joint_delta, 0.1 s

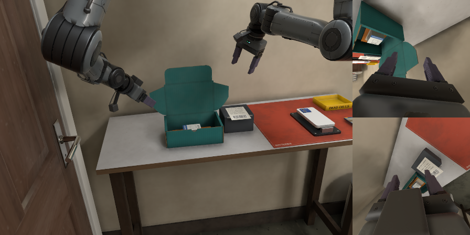R joints -18 -5 -13 117 2 -80 59, 387 -108 254, 31 20 -93, -72 -58 -37, 70. L joints -31 28 7 100 -39 -9 -10, 348 289 177, 59 -46 -66, 76 58 28, 70. Torso joints 752. Base. Camera -668 272 565, 90 -9 -43, -13 -99 -7

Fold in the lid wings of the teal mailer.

R427514511533438597431500 L543492494445474532541500 B500500500
